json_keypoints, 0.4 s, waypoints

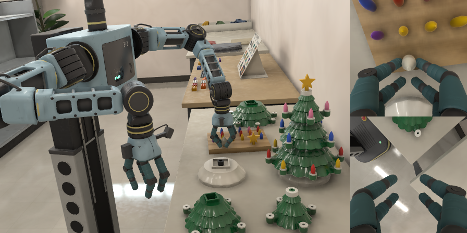R 343 -366 970, 0 0 -100, 87 -50 0, 36, tips 19 -26 131, 19 26 131, -19 26 131, -19 -26 131. L 392 261 805, 0 0 -100, 99 12 0, 18, tips 19 17 130, 19 -16 131, -19 -12 129, -19 12 129. Base. Camera 687 -1044 1406, -33 88 -33, 94 32 -9
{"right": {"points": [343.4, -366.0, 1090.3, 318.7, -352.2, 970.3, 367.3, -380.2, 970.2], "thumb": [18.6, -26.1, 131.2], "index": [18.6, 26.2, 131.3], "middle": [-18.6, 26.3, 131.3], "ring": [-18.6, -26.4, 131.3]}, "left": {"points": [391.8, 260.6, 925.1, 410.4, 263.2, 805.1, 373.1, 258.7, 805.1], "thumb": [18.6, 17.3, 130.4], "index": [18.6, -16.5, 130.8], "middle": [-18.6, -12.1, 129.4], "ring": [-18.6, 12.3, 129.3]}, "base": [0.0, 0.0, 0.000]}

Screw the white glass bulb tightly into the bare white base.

{"right": {"points": [343.9, -366.2, 1090.6, 319.2, -352.3, 970.7, 367.9, -380.4, 970.6], "thumb": [18.6, -26.9, 130.5], "index": [18.6, 26.9, 130.7], "middle": [-18.6, 27.0, 130.7], "ring": [-18.6, -26.2, 130.6]}, "left": {"points": [391.6, 260.7, 965.1, 402.4, 262.3, 845.1, 381.1, 259.7, 845.0], "thumb": [18.6, 4.7, 126.1], "index": [18.6, 3.3, 123.2], "middle": [-18.6, 1.8, 123.2], "ring": [-18.6, -1.6, 123.2]}, "base": [0.3, 0.2, 0.000]}
